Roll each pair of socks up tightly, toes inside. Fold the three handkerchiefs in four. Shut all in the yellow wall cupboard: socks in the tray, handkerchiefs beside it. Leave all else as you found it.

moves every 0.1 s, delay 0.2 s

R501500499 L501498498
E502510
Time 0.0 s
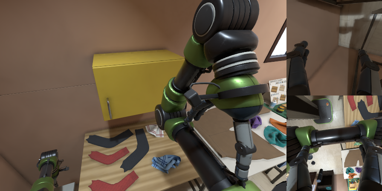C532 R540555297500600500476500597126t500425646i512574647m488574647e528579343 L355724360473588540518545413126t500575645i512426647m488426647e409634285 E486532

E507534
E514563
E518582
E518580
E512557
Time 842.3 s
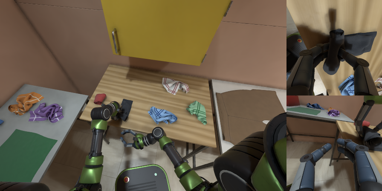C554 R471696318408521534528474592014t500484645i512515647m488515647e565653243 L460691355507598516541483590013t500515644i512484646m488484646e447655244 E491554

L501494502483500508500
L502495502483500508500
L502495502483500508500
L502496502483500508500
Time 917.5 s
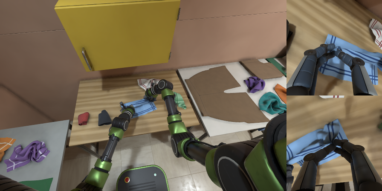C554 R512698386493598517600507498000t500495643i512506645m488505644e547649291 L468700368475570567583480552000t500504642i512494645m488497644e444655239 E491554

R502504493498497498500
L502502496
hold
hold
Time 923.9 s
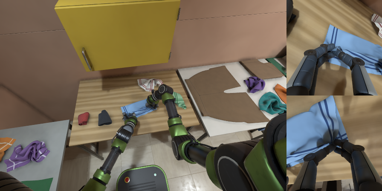C554 R516709376497600507600502507000t500495643i512506645m488505645e548650288 L472708358473565572582477552000t500504642i512494645m488497644e440655231 E491554

R504499496i500508502 L500499495t500511503m500492502
R504498496t500492501i500507501m500507501 L500498495t500508502i500493501m500493501
R504497496m500505500 L499498494t500505500m500495500
R504497497t500496500i500504500m500505500 L499498494t500504500i500495500m500495500
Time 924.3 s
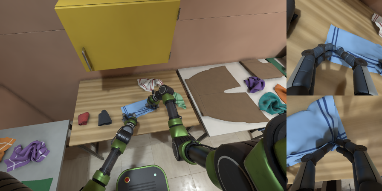C554 R517709375497600507600502508010t500486645i512513646m488513646e548650287 L471708356473564572582477552010t500514645i512487646m488487646e440655230 E491554

R504497496 L499497494i500497500
R505494495500501500500 L498495493497500500500
R506490493501502501500t500497500i500504500m500503500 L498492492495501499500t500503500i500497500m500496500
R507486493502503501500t500497500m500503500 L498489491493501499500t500503500i500497500m500497500
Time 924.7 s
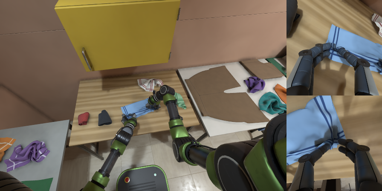C554 R517712367497600507600502507021t500481645i512518647m488518647e547654279 L470712348474565572583477551021t500519646i512482647m488482646e437659222 E491554

R508485492502504501500 L499488490492501498500
R508485492502504501500i500501500 L499488489492501498500
R508485492501504501500t500498500i500502500m500502500 L498488490491501498500t500502500i500498500m500498500
R506484496501505501500 L496486494490503498500
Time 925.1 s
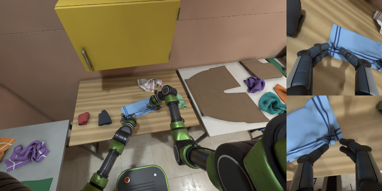C554 R521704372497600509600503505027t500478645i512521647m488521647e550652283 L471705352474569567583480552026t500522646i512479647m488479647e439654226 E491554

R505483500501506501500 L495483498487504498500
R504483502501506501500 L495481501486505498500
R504483503501506501500 L495481502485505498500
R503482504501507501500 L494481502485505498500
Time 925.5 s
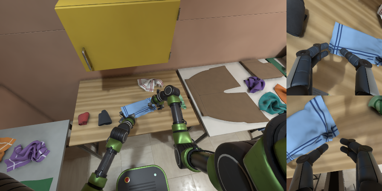C554 R522703364496599510600504498030t500476646i512523647m488523647e549656273 L468705343478577560584484552030t500524646i512477647m488477647e437658220 E491554

R503482503501507501500 L494481502484505498500
R503482504502507501500 L494481502484505498500
R503484503502506501500 L494482502485505498500
R502488502501505501500 L496487502489504498500
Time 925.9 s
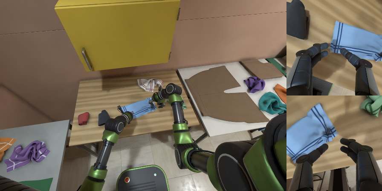C554 R523698365496599511599505491031t500476646i512523647m488523647e549657272 L467699344483587547587490549030t500524646i512477647m488477647e440659225 E491554

L497492500494502499500
L499497499
hold
hold
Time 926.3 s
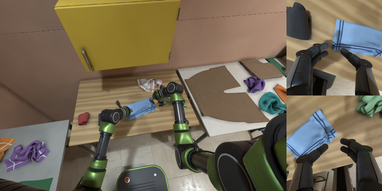C554 R525690373495599513599507486031t500476646i512523647m488523647e551653279 L467691351487593535589495546030t500524646i512477647m488477647e444655239 E491554

hold
R492501500500497501500 L503502504499501498500
R484502500499495501500 L507503509497502496500
R476504500498493502500 L509505513495503494500
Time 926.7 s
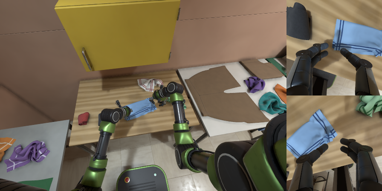C554 R524694367495599513599507485031t500476646i512523647m488523647e549657272 L465695344487593535589495546030t500524646i512477647m488477647e442659233 E491554

R472506500497491502500 L510506515494504493500
R471508500497490503500 L511508516493504491500
R472510500496490503500 L511510516493505491500
R473512499496489503500 L510513515493505490500
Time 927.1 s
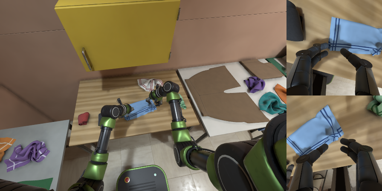C554 R516695367492599510599508493031t500476646i512523647m488523647e548656275 L468697348494595530590492543030t500524646i512477647m488477647e443659239 E491554

R475513500496489503500 L509515513492505490500
R478515500497488504500 L508516511492505489500
R482516500497489504500 L507517510492505489500
R487517499496489504500 L505518508492505490500
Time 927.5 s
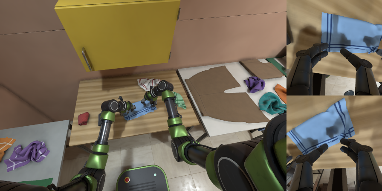C554 R508696374488599504599511505031t500476646i512523647m488523647e548650287 L473697360506598521591485540030t500524646i512477647m488477647e445654254 E491554

R490517499496489503500 L503518505493505491500
R494517500497491502500 L501518503494504492500
R497517499498494502500 L501518501496503494500
R499517499 L500518500
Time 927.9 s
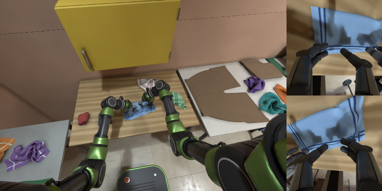C554 R504701373484599498597516517031t500476646i512523647m488523647e546648292 L475703362518598512591479536030t500524646i512477647m488477647e445652262 E491554

R501516499 L500517499499500499500
R501511499500499500500 L500511499
L500506499
hold
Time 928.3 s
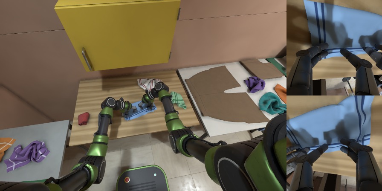C554 R503707373483598496596517521031t500476646i512523647m488523647e546647294 L476709362523597508590476535030t500524646i512477647m488477647e445652265 E491554

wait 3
L500501499
L501503499
L501504499
L501505499i500499500
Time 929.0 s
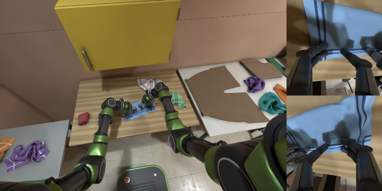C554 R503708373483598496596517522031t500476646i512523647m488523647e546647295 L475710362522597508590476535030t500524646i512477647m488477647e445652265 E491554

L501505499
hold
L501503499i500497501m500498501
Lm500497502
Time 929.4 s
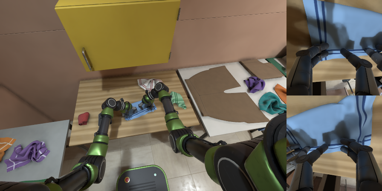C554 R502712367483599496596517521031t500476646i512523647m488523647e544651288 L475715356522597508591476535029t500524646i512479646m488479646e443656260 E491554

Li500496502
Lm500496502
L500504498
Li500496502
hold
Lm500496502
Li500495502m500495502
hold
R499500500
R499503500
R499505500 L500504498i500494502m500494502
R500506499
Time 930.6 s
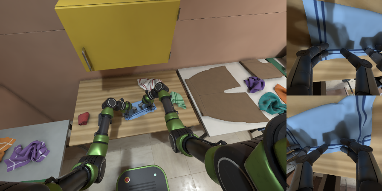C554 R502712367483598496596517521031t500476646i512523647m488523647e544651289 L475715357522597508591476535029t500524646i512478646m488478646e443655260 E491554

R500505499
R500504499 L500504498i500494501
R500503499 Lm500494501
R499502499 Li500494501
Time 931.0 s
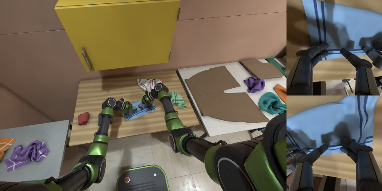C554 R502714367483598496596517521031t500476646i512523647m488523647e544650289 L475715357522597508591476535030t500524646i512478647m488478647e443655260 E491554

Li500494501m500494501
R499501499 Lm500494502
R502501500 Lm500494502
R505502501 Li500494502
R508501501
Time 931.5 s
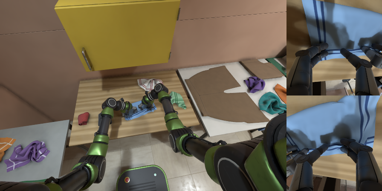C554 R502715367483598496596517521031t500476646i512523647m488523647e544650289 L475715357522597508591476535030t500524646i512477646m488477646e443655260 E491554

R509501501
R510501501
R511502502 Lm500494502
R511502502i500503501
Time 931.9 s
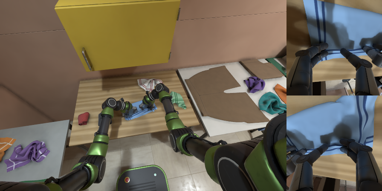C554 R504715368483598496596517521029t500476646i512522646m488522646e544650289 L475715357522597508591476535030t500524646i512477646m488477646e443655260 E491554

R511502502i500504501m500503501
R511502501i500505501 Lm500493502
R511503501i500506501m500505501
R511503501
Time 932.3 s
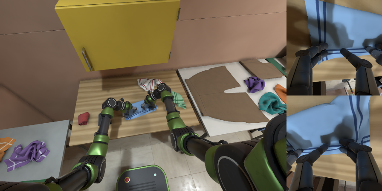C554 R507715368483598496596517521028t500476646i512520646m488520646e545650290 L475715357522597509591476535030t500524646i512477646m488477647e443655260 E491554

R512502502i500508502m500507502
R512502502m500508502
R512503502i500510503m500509502
R512503501i500510503m500509502
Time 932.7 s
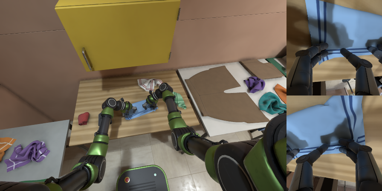C554 R510716369483598496596517521027t500476646i512519645m488519645e546650290 L475715357522597509591476535030t500524646i512477646m488477647e443655260 E491554

R512503501i500511503m500510503 Lm500492502
R513503501i500512503m500511503 L500505498
R513503502i500513503m500512503
R513503502 Li500494502
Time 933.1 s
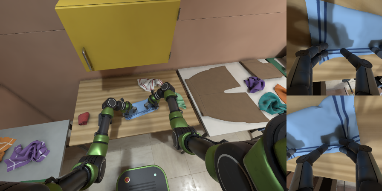C554 R514716370483598496596517521027t500476646i512520645m488520645e548650291 L475715357522597509591476535030t500524646i512477646m488478646e443655260 E491554

R513503502i500514503m500513503 L499505498
R512503501i500515504m500513503 Lm500491502
Rm500513503
R505504500i500516504m500513503
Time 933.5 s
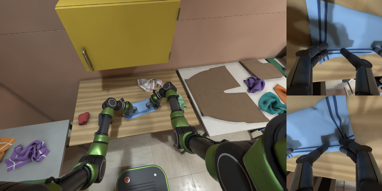C554 R517716371483598496596518521028t500476646i512520645m488521646e549650292 L475715357522597509591476535030t500524646i512477646m488478646e443655260 E491554

Ri500517504 Lm500490502
hold
Ri500518503 Li500492502
R500499500500500500500i500519503m500513502
R501496502i500520503 Lm500489502
R500492503
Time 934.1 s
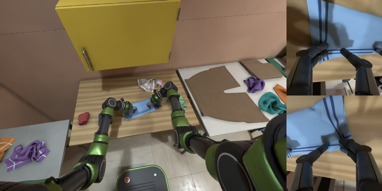C554 R518715371483598496596517521029t500476646i512520646m488522647e549649292 L475715357523597509591476535029t500524646i512478646m488478646e443655261 E491554

R500487504
R497483505i500507501m500497500
R495480505i500493499m500491499
R495480504i500486498m500490498
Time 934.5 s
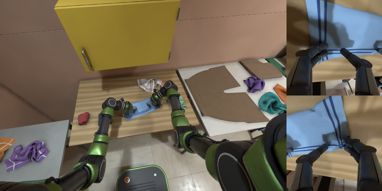C554 R518713372483598496596517521043t500476646i512537649m488534648e549649292 L475715357522597508591476535031t500524646i512477646m488476646e443655260 E491554

R496485503i500486498
Rm500496499
Ri500496499 Li500493503
L499504497
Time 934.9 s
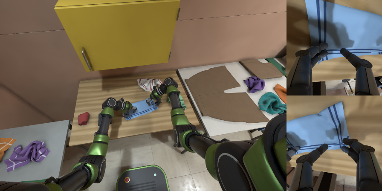C554 R517707373483598496596517521034t500476646i512527648m488525647e548649293 L475715357522597508591476535031t500524646i512477647m488476646e443655260 E491554

hold
L499505497i500493502m500492502
hold
R500501501500500499500 Lm500494502
R500504503501500496500
R499507505502499494500t500501500i500499500m500499500 L498505497i500493501
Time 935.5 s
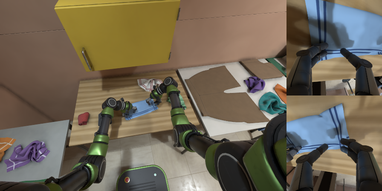C554 R517706373483598496596518521031t500476646i512523647m488523647e548649293 L475714357522597509591476535031t500524646i512477647m488475647e443655260 E491554

R499509507502499492500 Lm500495502
R499510508502499491500t500502500i500498500
R498511508502499490500t500501500i500499500
R498513506502498491500 Li500493501
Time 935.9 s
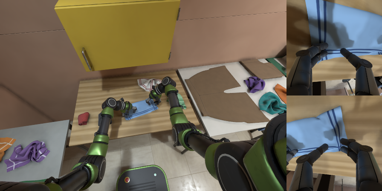C554 R517709375489599498597511522029t500476646i512523647m488523647e547648294 L475714357522597509591476535031t500524646i512476647m488476647e443655260 E491554

R499513506502499493500
R499513505 Lm500495502
R499512504501500498500 Li500494501
R500509503 L500504498
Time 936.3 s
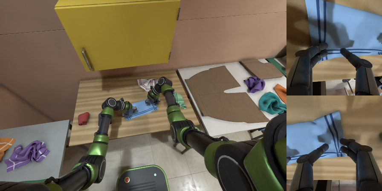C554 R517709385499600499597501524028t500477646i512522647m488522647e547642304 L476710363522597509591476535031t500524646i512476647m488476647e445651266 E491554

R500505501 Li500495501
R500502501
hold
hold
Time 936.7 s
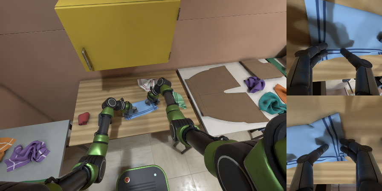C554 R517716379500600500597500524028t500477645i512522646m488522646e544645299 L475714357522597508591476535032t500524646i512475647m488476647e443655260 E491554

Rt500499500 Li500497502
R500501499i500501500 Li500497501
hold
R500502499 Li500497501m500496501
Li500498501
Ri500501501
hold
Rt500502500i500499500m500498500 Li500498501
R499502499t500503500i500498500 Lm500496501
R498502498t500507498i500495499m500495499
R498502498t500510497i500493498m500493498 Li500499501
R498502498i500493498m500493498
R497501498t500506498i500495499m500495499
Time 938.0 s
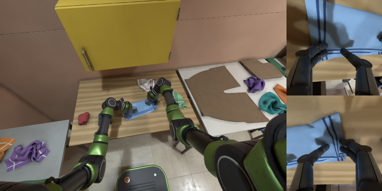C554 R516716379500600500597500524024t500480645i512520646m488520646e544645299 L475715357522597508591476535031t500524646i512476647m488476647e443655260 E491554

R497501498t500504499i500496500m500496500 Lm500496501
R497501498i500497500m500497500
R497502498t500502500i500497500m500497500
Rt500502500m500497500
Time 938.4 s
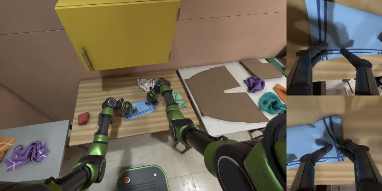C554 R516717379500600500597500524008t500488642i512513644m488514644e544645299 L475715357522597508591476535031t500524646i512477647m488477647e443655260 E491554

R497502499t500502500i500498500
R497502498t500503500i500497500m500497500 L500504498
R497502498
R497502498
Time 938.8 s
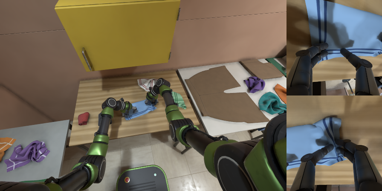C554 R515717379500600500597500524004t500490642i512511644m488511644e544645299 L475715357522597508591476535031t500524646i512477647m488477647e443655260 E491554

R497502498t500502500i500497500m500497500
hold
Rt500502499
R499502499t500503499i500496499m500497499
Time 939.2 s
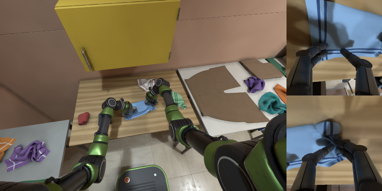C554 R514717379500600500597500524000t500492642i512510644m488509644e544645299 L475715357522597509591476535031t500524646i512477647m488477647e443655260 E491554

Li500498500
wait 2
R498496498 Lm500496501
R496491497499500501500
R494486497499499502500 Li500498501
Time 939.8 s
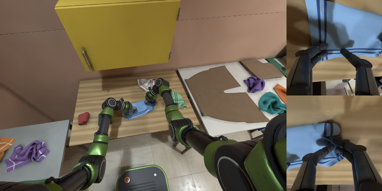C554 R514717379500600500597500524000t500493642i512509645m488508644e543645299 L475715357522597508591476535030t500524646i512477646m488477646e443655260 E491554

R493483496499499503500
R493482496500500504500t500503499
R492482495501501504500m500497499
R491482495502502505500
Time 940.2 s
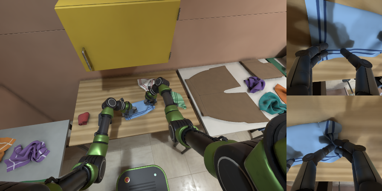C554 R513709384498600499597502525000t500493642i512508644m488508644e545642305 L476711363522597508591476535030t500524646i512477646m488477646e445651266 E491554

R490483494503502505500
R490484495504502505500i500497499 L500504498
R491486495503502505500 Lm500496502
R493491497502501503500 Li500498502
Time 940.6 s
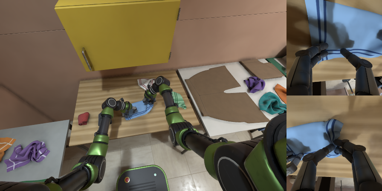C554 R510703383493600501597506523000t500493642i512508644m488508644e545644301 L476711363522597508591476535030t500524646i512477646m488477646e445651266 E491554

R496495498
hold
hold
hold
